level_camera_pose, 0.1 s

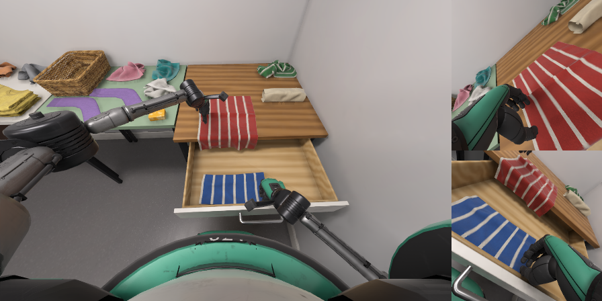R 148 588 184, 0 100 -8, -4 8 100, 4, tips 15 38 124, 21 56 125, 4 56 125, -13 57 122, -28 59 110. L -92 485 528, 0 100 0, 0 0 -100, 46, tips 15 -16 125, 21 -77 126, 4 -77 126, -13 -78 121, -28 -80 109. Base. Head 0 52. Camera 1349, 0 82 57, 100 0 0
R537647296500600492496508600004t500500500i500500500m500500500r500500500l500500500 L477621382500600500500500400046t500500500i500500500m500500500r500500500l500500500 B500500500 E500500

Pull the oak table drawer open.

R537648294500600492496508600021t501482503i500501500m500500499 Lt500501500i500499499m500500499
